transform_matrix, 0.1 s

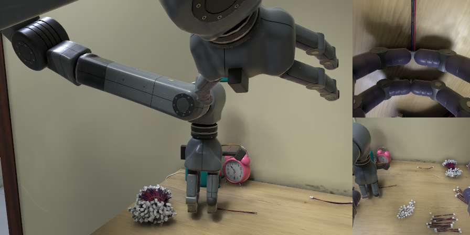R 612 -362 326, 65 64 -41, 73 -68 10, 151, tips 22 -87 176, 22 87 176, -22 87 176, -22 -87 176. L 630 -105 1, 0 0 -100, -46 -89 0, 3, tips 22 12 155, 22 -10 156, -22 -8 155, -22 8 155. Camera 337 -785 373, 31 93 -20, 95 -32 -1
right matrix: 0.213 0.731 0.648 0.612 0.361 -0.675 0.643 -0.362 0.908 0.097 -0.408 0.326; gripper: 0.151; thumb: 0.022 -0.087 0.176; index: 0.022 0.087 0.176; middle: -0.022 0.087 0.176; ring: -0.022 -0.087 0.176
left matrix: 0.888 -0.459 -0.002 0.630 -0.459 -0.888 0.001 -0.105 -0.002 0.000 -1.000 0.001; gripper: 0.003; thumb: 0.022 0.012 0.155; index: 0.022 -0.010 0.156; middle: -0.022 -0.008 0.155; ring: -0.022 0.008 0.155

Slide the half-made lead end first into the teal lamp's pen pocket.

right matrix: 0.213 0.731 0.648 0.612 0.362 -0.675 0.643 -0.361 0.908 0.097 -0.408 0.327
left matrix: 0.888 -0.459 -0.003 0.630 -0.459 -0.888 0.001 -0.105 -0.003 0.001 -1.000 0.017; gripper: 0.000; thumb: 0.022 0.008 0.153; index: 0.022 -0.004 0.153; middle: -0.022 -0.003 0.153; ring: -0.022 0.003 0.153
